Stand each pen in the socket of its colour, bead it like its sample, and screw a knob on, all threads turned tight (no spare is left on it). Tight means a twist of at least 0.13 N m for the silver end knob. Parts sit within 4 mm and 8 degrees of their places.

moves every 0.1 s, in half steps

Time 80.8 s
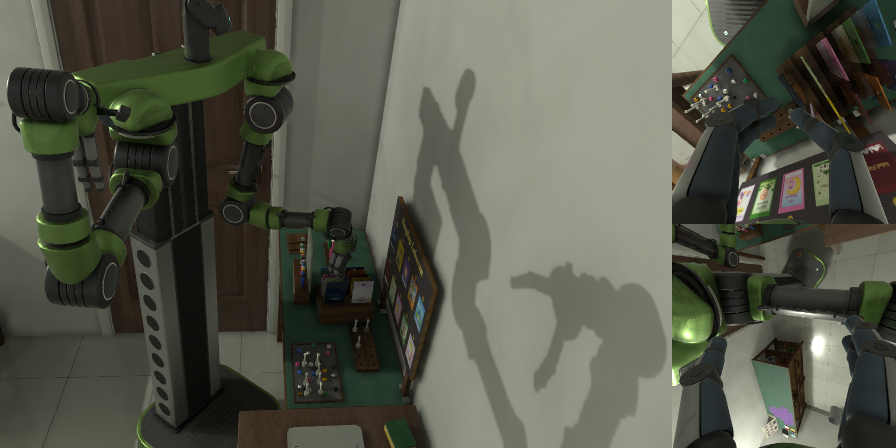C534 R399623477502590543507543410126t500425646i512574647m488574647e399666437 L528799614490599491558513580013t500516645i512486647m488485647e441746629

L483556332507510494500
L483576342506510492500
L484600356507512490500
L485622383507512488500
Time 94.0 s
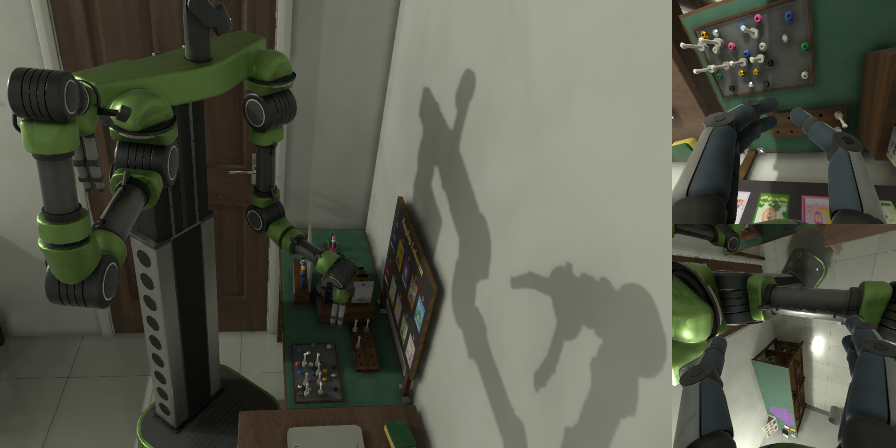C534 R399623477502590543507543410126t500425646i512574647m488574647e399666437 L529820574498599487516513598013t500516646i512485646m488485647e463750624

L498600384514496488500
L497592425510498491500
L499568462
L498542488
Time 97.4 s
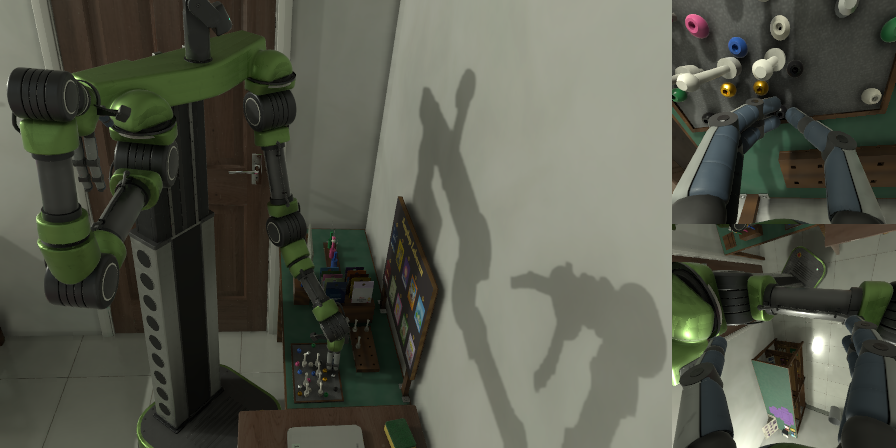C534 R399623477502590543507543410126t500425646i512574647m488574647e399666437 L529855561503600493515507599005t500510646i512488647m488489647e481746601

hold
L497500503
hold
L495500502
hold
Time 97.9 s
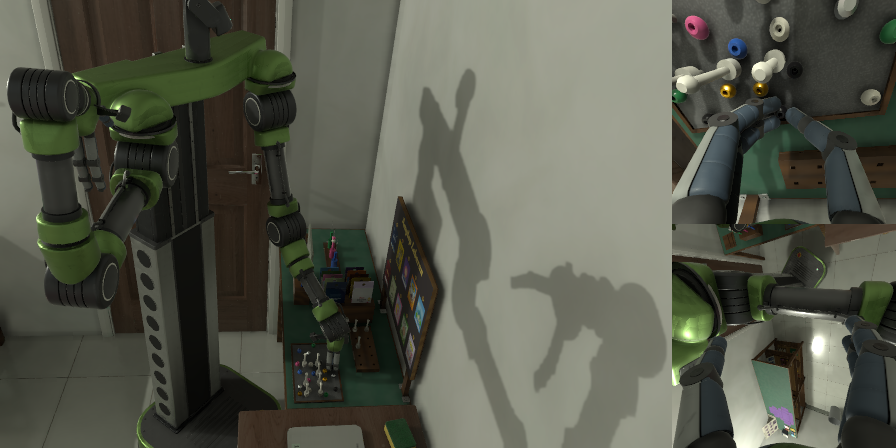C534 R399623477502590543507543410126t500425646i512574647m488574647e399666437 L529855561503600493515507599005t500510646i512488647m488489647e481746601

hold
hold
L499500502501500503500
L501500503502500505500t500499500m500501500
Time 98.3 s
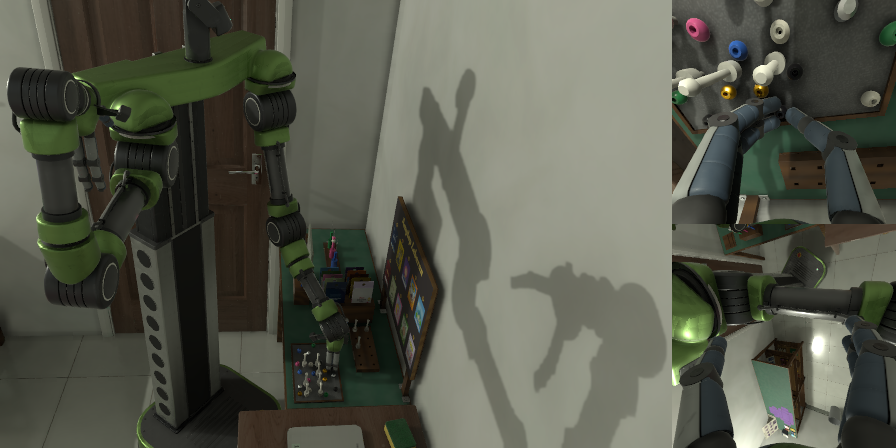C534 R399623477502590543507543410126t500425646i512574647m488574647e399666437 L529855561502600493515506599005t500510646i512488647m488489647e481746601

L502502501504500511500t500501500i500499500m500499500
L502502501505500513500t500502500i500498500m500498500
L502502501507500514500i500498500m500498500
L502502501506500511500t500502500
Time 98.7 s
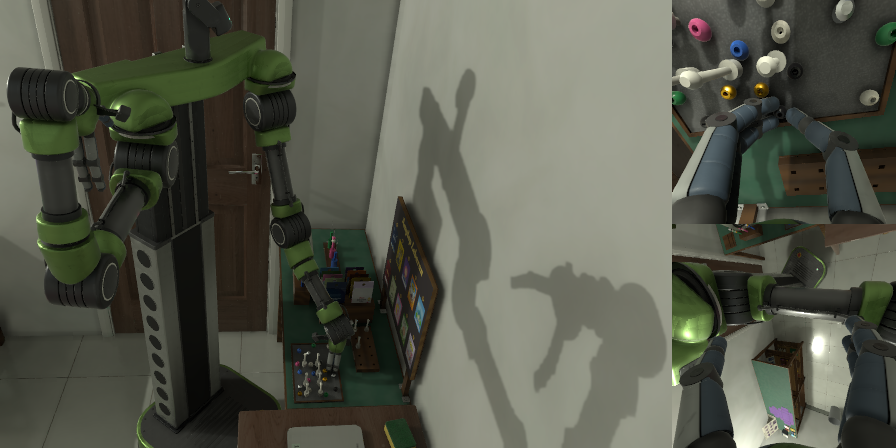C534 R399623477502590543507543410126t500425646i512574647m488574647e399666437 L529855561496600496515504599007t500511645i512486647m488487647e485744597

L501500503505500509500
hold
Lt500503501m500499500
hold
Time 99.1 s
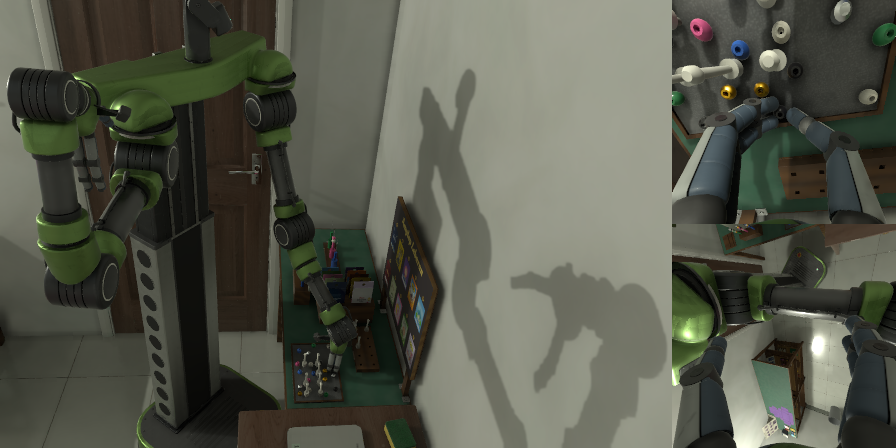C534 R399623477502590543507543410126t500425646i512574647m488574647e399666437 L529855561493600498515503599008t500512645i512486647m488487646e488742595

hold
Li500501500
Lt500503501
Lt500497501i500506500m500504500
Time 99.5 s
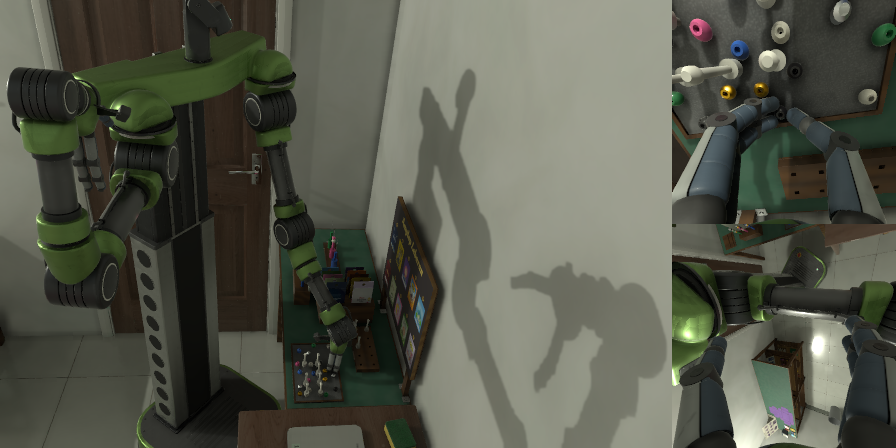C534 R399623477502590543507543410126t500425646i512574647m488574647e399666437 L529855561493600498515503599008t500512645i512487647m488487646e488742595

hold
Lt500498500i500506499m500505500
L499502502t500498499i500502499m500501500
L499496502m500501499
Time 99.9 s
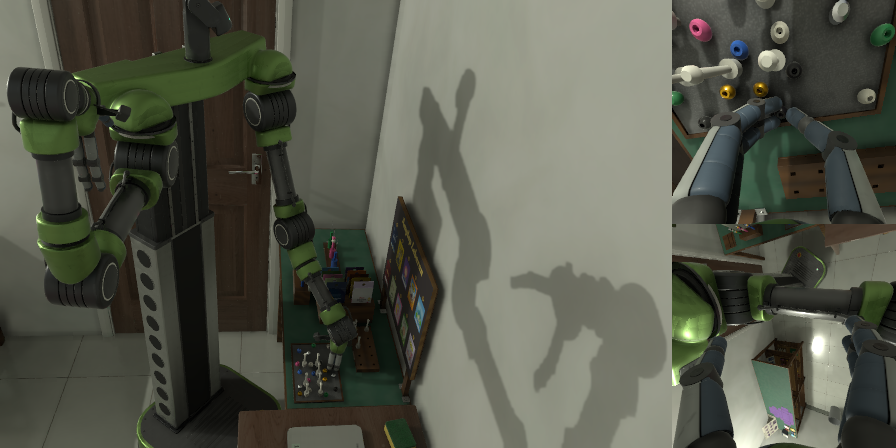C534 R399623477502590543507543410126t500425646i512574647m488574647e399666437 L529855561493600498515503599005t500511646i512489647m488489647e488742595

L499476502
L499448502
L499416502
L498392506
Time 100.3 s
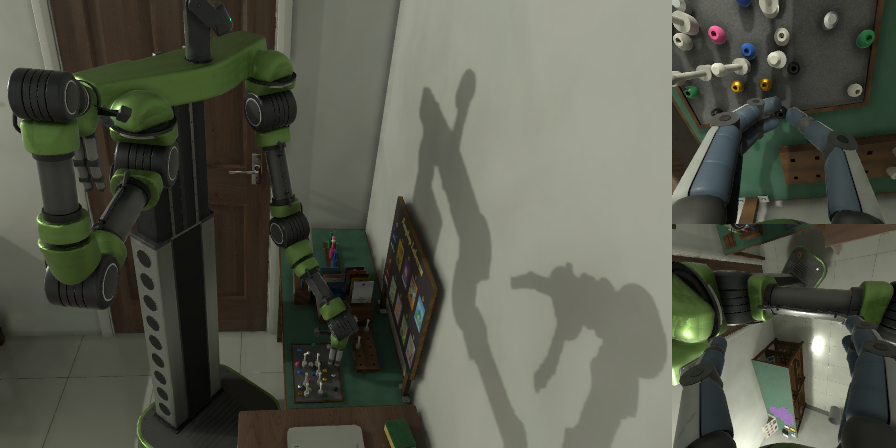C534 R399623477502590543507543410126t500425646i512574647m488574647e399666437 L529847561493600498515503599005t500511646i512489647m488488647e484745600

L498378514
L498374536
L500382576
L499390615
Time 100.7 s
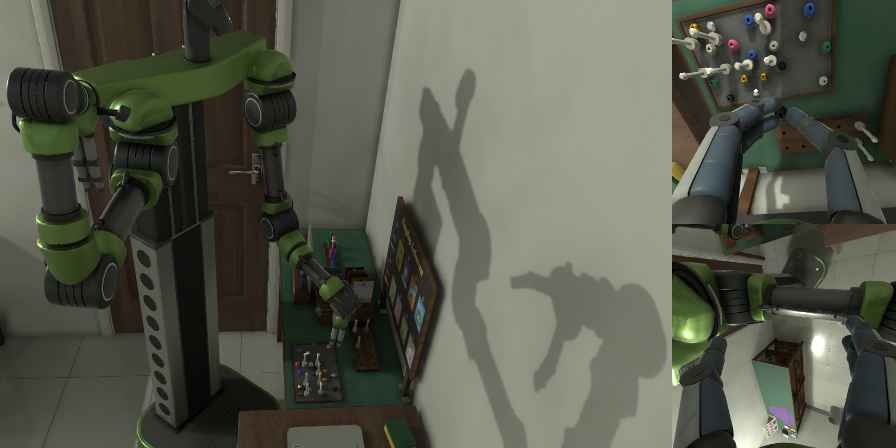C534 R399623477502590543507543410126t500425646i512574647m488574647e399666437 L529828567493600498515503599005t500511646i512489647m488488647e475748610

L499398643500502500500
L497402658
L497406664
L496410666
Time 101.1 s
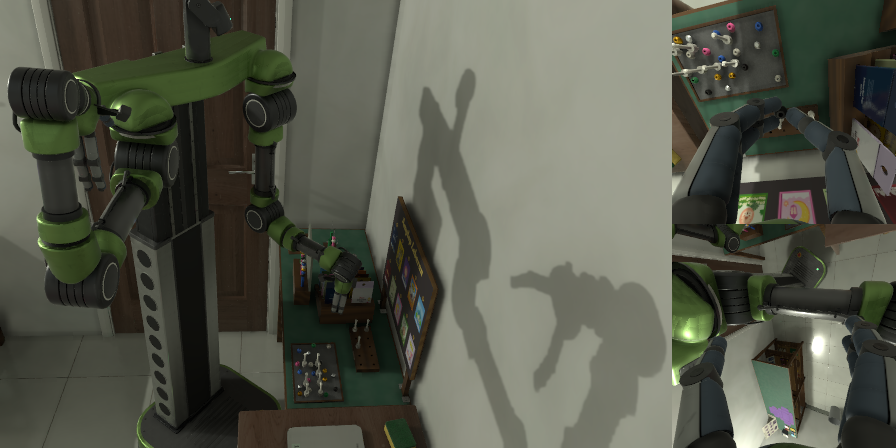C534 R399623478502590543507543410126t500425646i512574647m488574647e399666437 L529813591493600497516504599005t500511646i512489647m488488647e462750624

L498414667
L497420669
L498424671502502501500
L499430676
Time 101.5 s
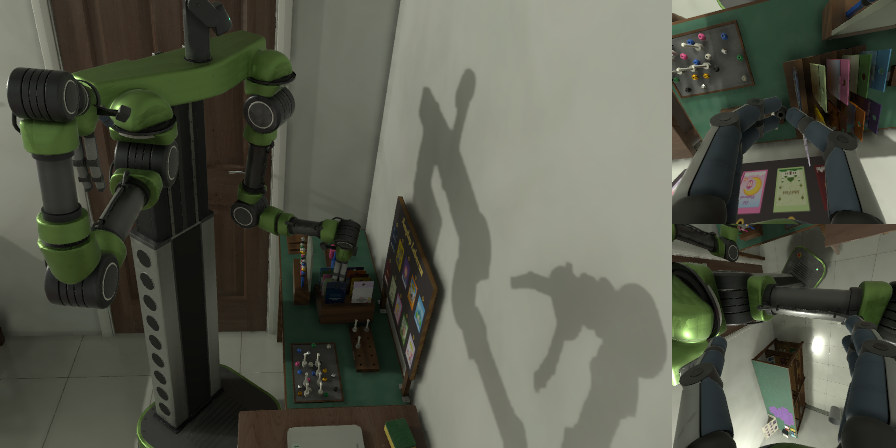C534 R399623477502590543507543410126t500425646i512574647m488574647e399666437 L529800617493600496516505599005t500511646i512489647m488488647e449748628

L497438679
L496446681
L497456684
L498466686
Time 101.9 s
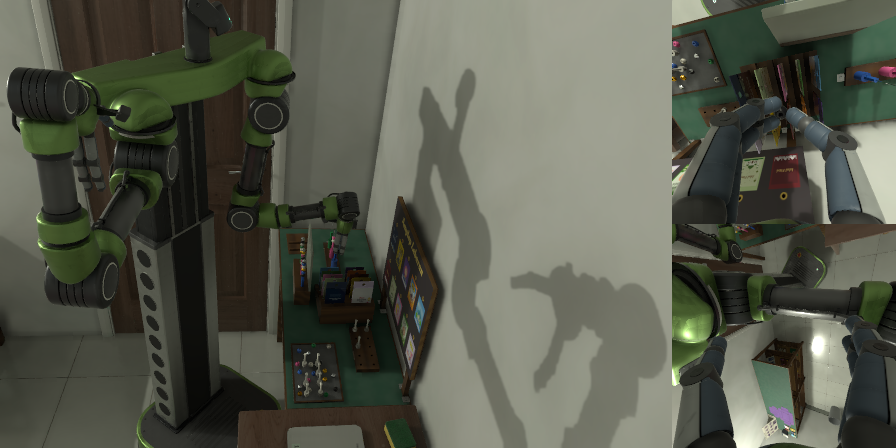C534 R399623477502590543507543410126t500425646i512574647m488574647e399666437 L529792640492600496516505599005t500511646i512489647m488488647e445748621

L499480689503502499500
L499496691
L497516690
L496534688504502500500
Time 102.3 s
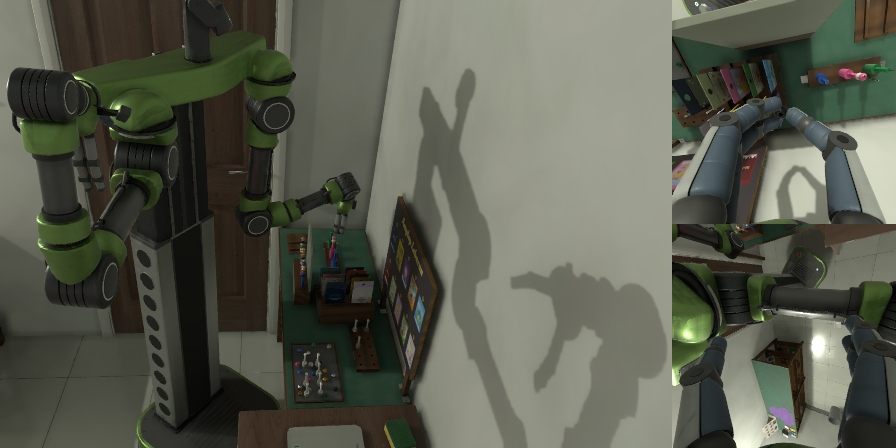C534 R399623477502590543507543410126t500425646i512574647m488574647e399666437 L529791672492600496517505598005t500511646i512489647m488488647e454749617

L496554681
L497572673
L499586660
L498590641
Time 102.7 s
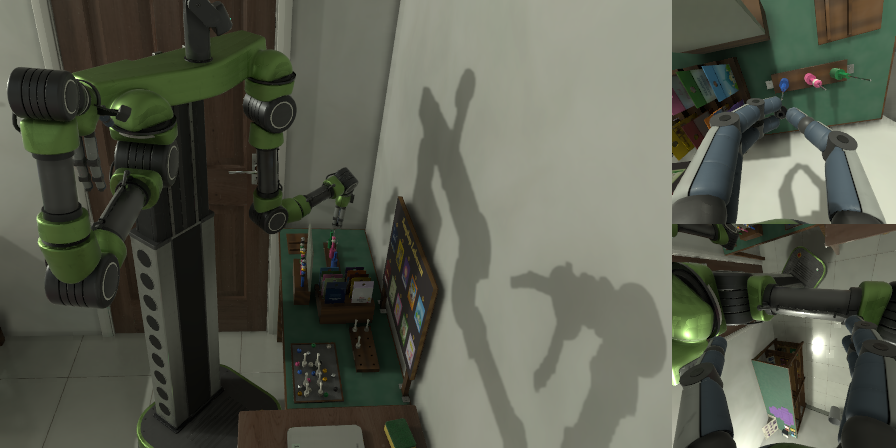C534 R399623478502590543507543410126t500425646i512574647m488574647e399666437 L528802698492600497518505598005t500511646i512489647m488488647e465750623

L496582610
L498564575
L499538543
L499518522
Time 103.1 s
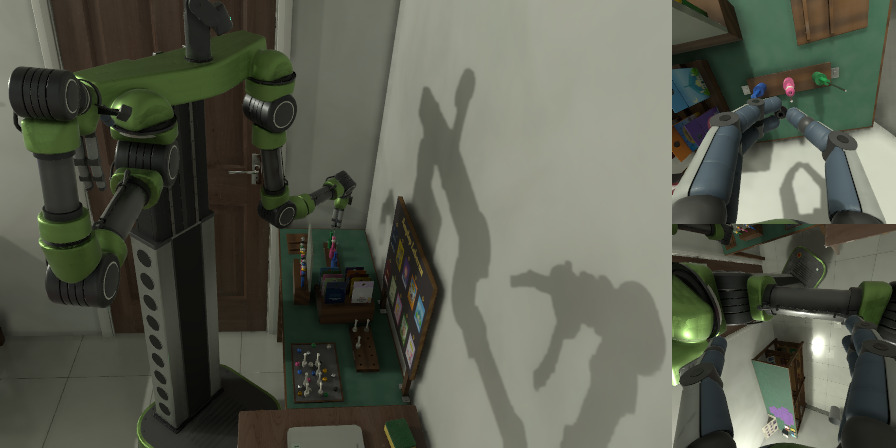C534 R399623478502590543507543410126t500425646i512574647m488574647e399666437 L528812710492600497518504598005t500511646i512489647m488488647e471749630

hold
hold
hold
hold
L494508513
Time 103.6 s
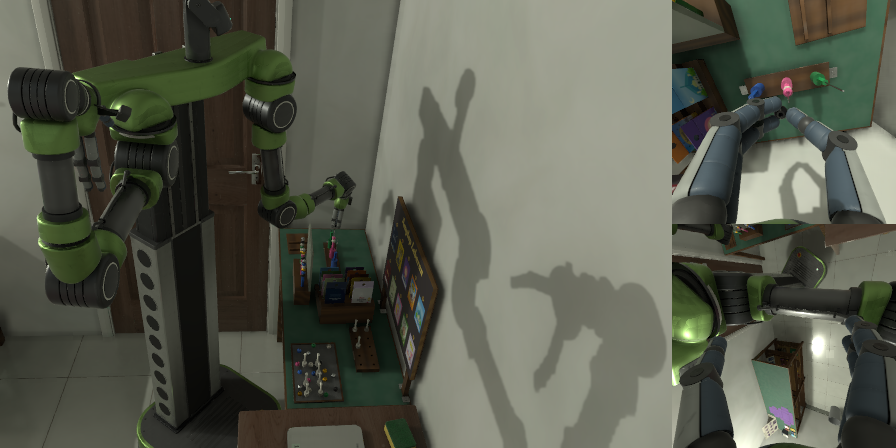C534 R399623478502590543507543410126t500425646i512574647m488574647e399666437 L528812710493600498518503598005t500511646i512489647m488488647e472749631

L491514520
L491518520
L494516513
L498514506
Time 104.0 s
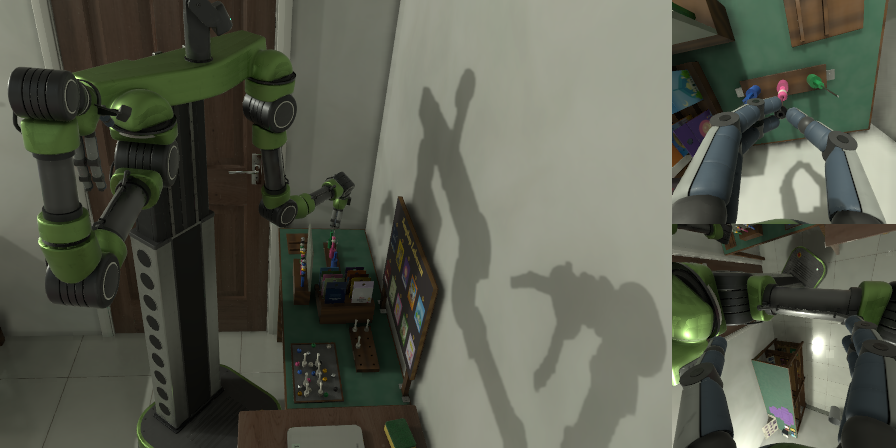C534 R399623478502590543507543410126t500425646i512574647m488574647e399666437 L527814713493600498518503598005t500511646i512489647m488488647e472749632

L499514502
L499516502
L499520502
L499530502
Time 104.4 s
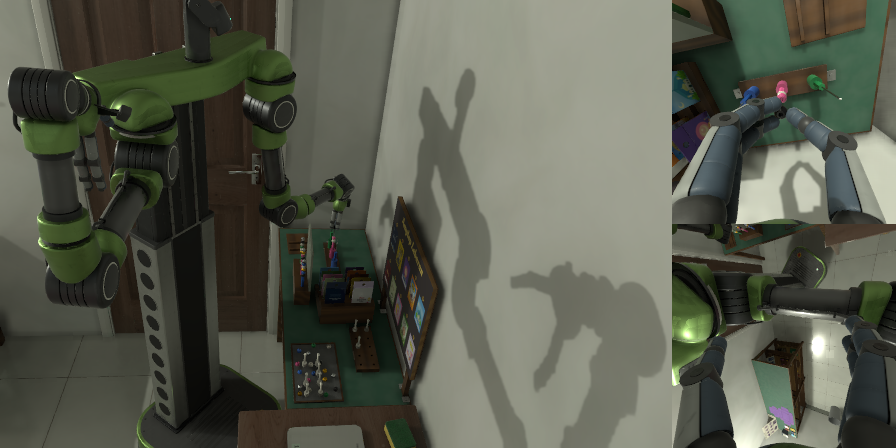C534 R399623478502590543507543410126t500425646i512574647m488574647e399666437 L527817713493600498518503598005t500511646i512489647m488488647e473749632

L497542501
L498550499
L498552499
L500538500
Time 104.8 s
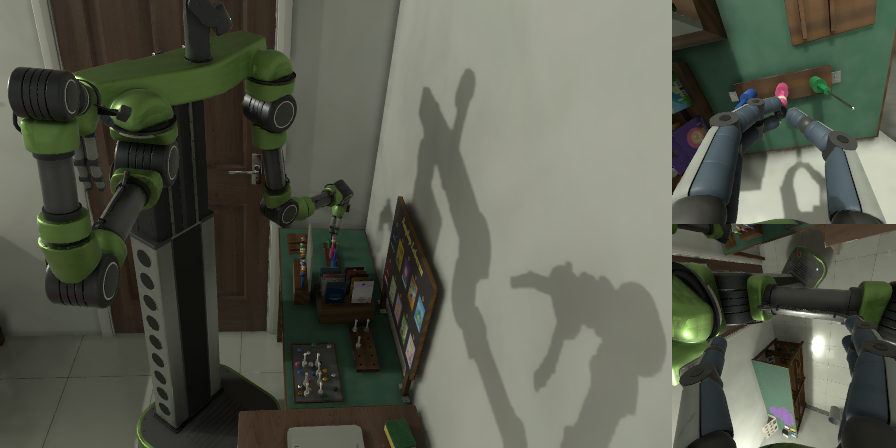C534 R399623478502590543507543410126t500425646i512574647m488574647e399666437 L527824713492600498518504598005t500511646i512489647m488488647e473749633

L499522502
hold
hold
hold
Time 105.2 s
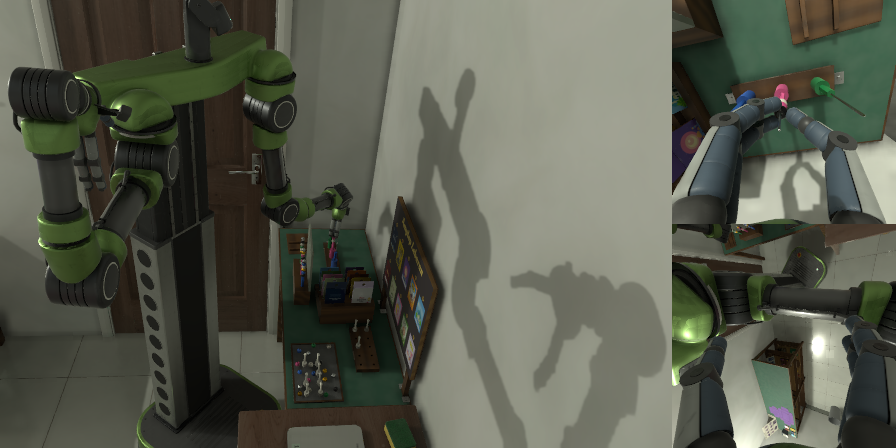C534 R399623478502590543507543410126t500425646i512574647m488574647e399666437 L527826713493600498518503598005t500511646i512489647m488488647e474748634

Lm500501500
Lt500499500i500501500m500501500
Lt500501500i500499500m500499500
Lt500502500i500498500m500498500
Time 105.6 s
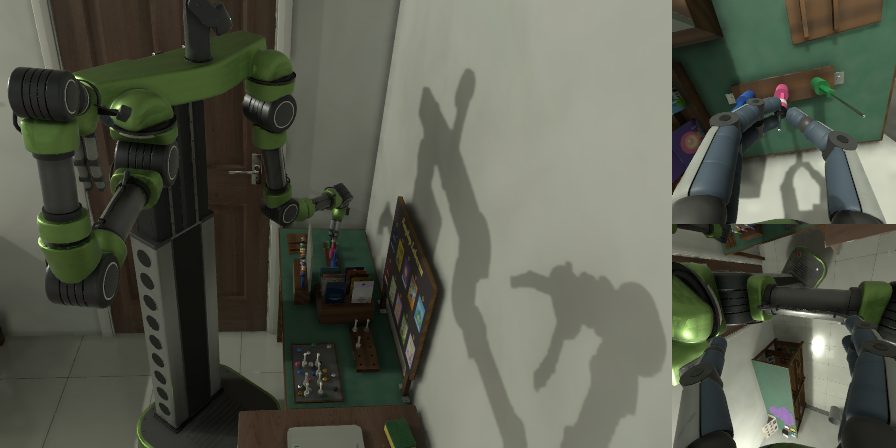C534 R399623478502590543507543410126t500425646i512574647m488574647e399666437 L527826713493600498518503598006t500511646i512488647m488488647e474748634

Lt500504500i500496500m500496500
hold
Lt500503500m500498500
Lm500501500
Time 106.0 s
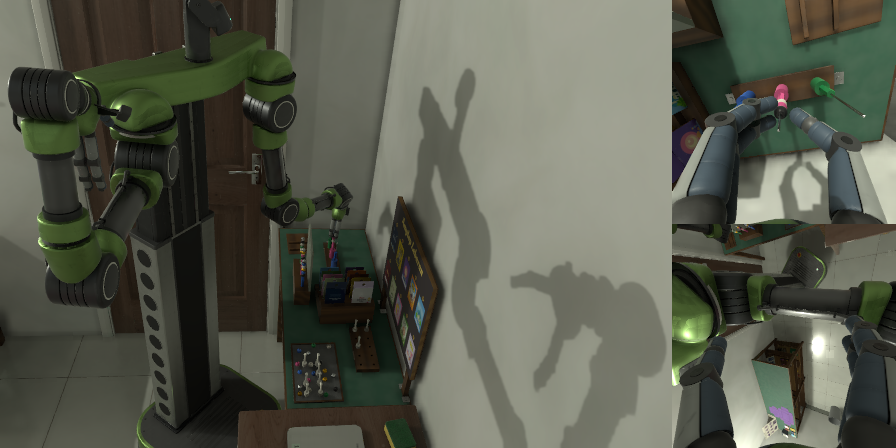C534 R399623478502590543507543410126t500425646i512574647m488574647e399666437 L527826713493600498518503598013t500515646i512485647m488484647e474748634

L499496502i500500499m500501500
L499478502i500501499
L500454500
L499420491496494498500
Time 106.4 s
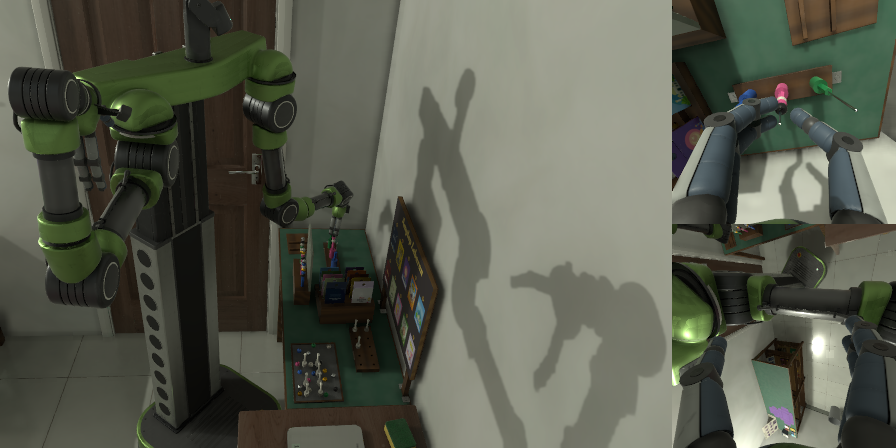C534 R399623478502590543507543410126t500425646i512574647m488574647e399666437 L527823713493600498518503598013t500516646i512485647m488485647e473749633

L499398476491484496500
L499412447482466490500
L499440421475448487500
L499468402470436485500
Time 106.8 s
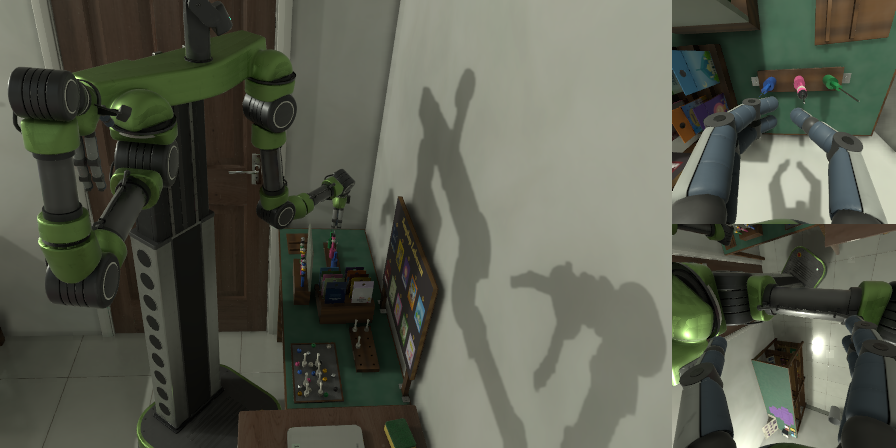C534 R399623478502590543507543410126t500425646i512574647m488574647e399666437 L527810704499599489500511599013t500516646i512485647m488485647e471749630

L500480393466430483500
L500484389464428482500
L504484389466426483500
L511482387468424484500
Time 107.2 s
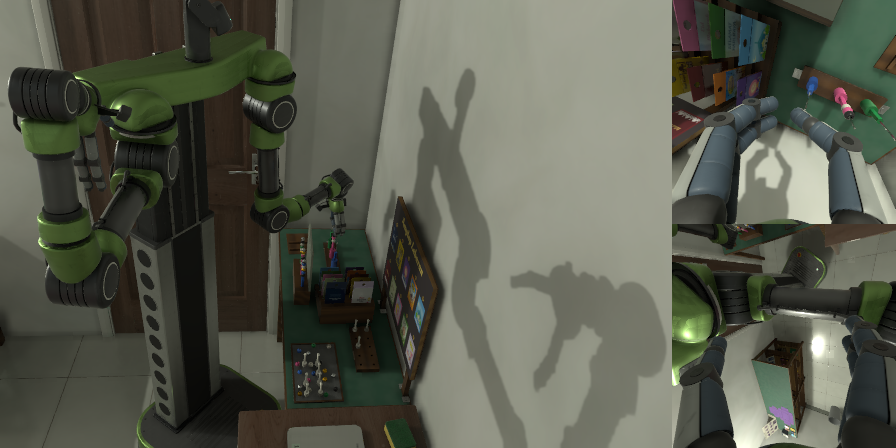C534 R399623478502590543507543410126t500425646i512574647m488574647e399666437 L528807686516595474464530588013t500516646i512485647m488485647e466750624

L519480384470424485500
L526478383471424487500
L532476381472424488500
L532476379473422491500
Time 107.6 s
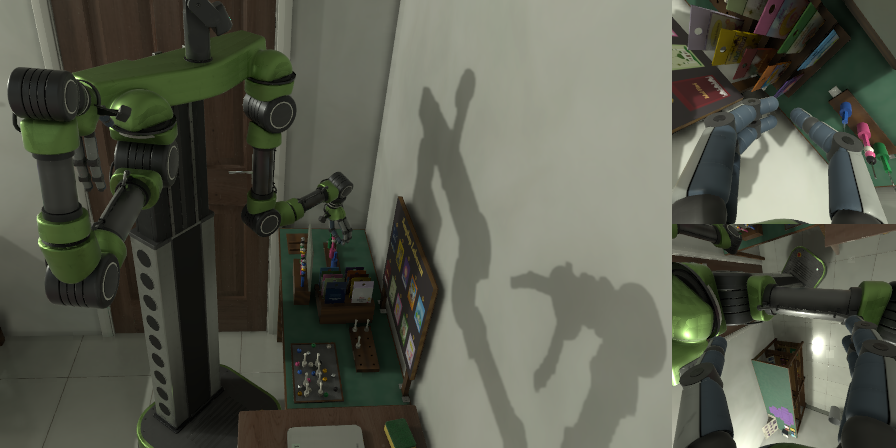C534 R399623477502590543507543410126t500425646i512574647m488574647e399666437 L533803667535589471435545561013t500516646i512485647m488485647e460749619

L531478376476420494500
L530482374477420497500
L527484372479420498500
L521490370480420500500
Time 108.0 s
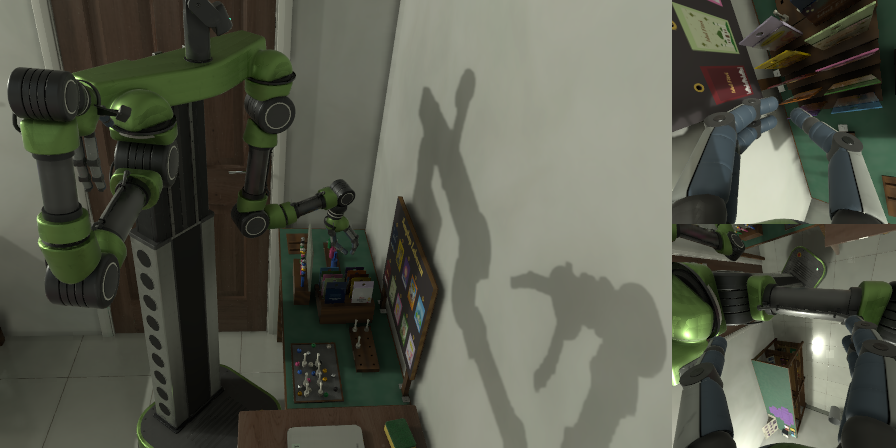C534 R399623477502590543507543410126t500425646i512574647m488574647e399666437 L538800647548585480418552523013t500516646i512485647m488485647e451748615

L516496367481420503500
L507504366480420507500
L501510366481420509500
L493518364480420511500
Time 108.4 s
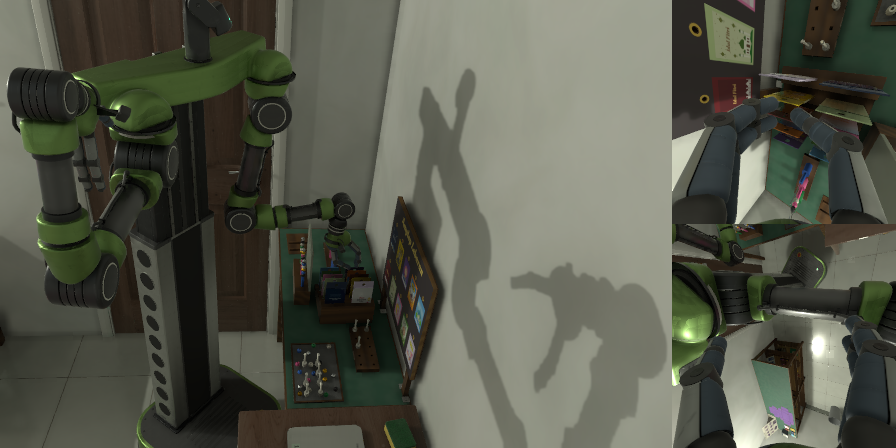C534 R399623477502590543507543410126t500425646i512574647m488574647e399666437 L540800626551586495415549481013t500516646i512485647m488485647e443747618

L487526364481420514500
L479534362481422518500
L473540364481422520500
L471546366479422524500
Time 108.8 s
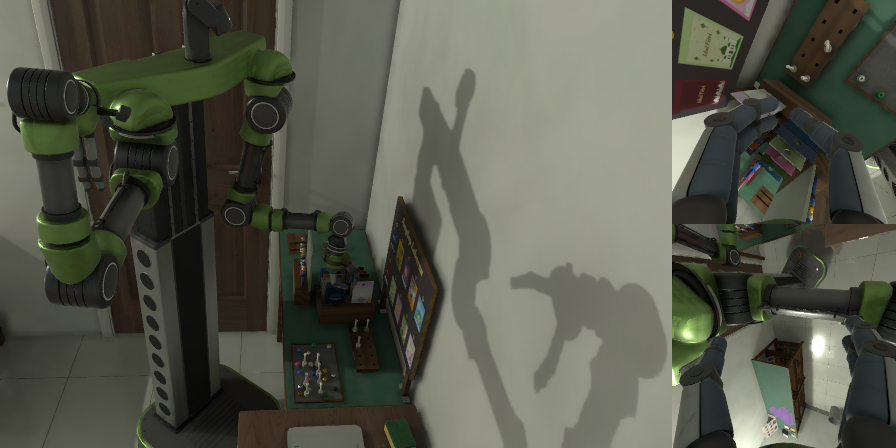C534 R399623477502590543507543410126t500425646i512574647m488574647e399666437 L537805605542590508428539443013t500516646i512485647m488485647e441747625

L466550366478424525500
L466552366480424526500
L466552366481424529500
L469552365481424529500
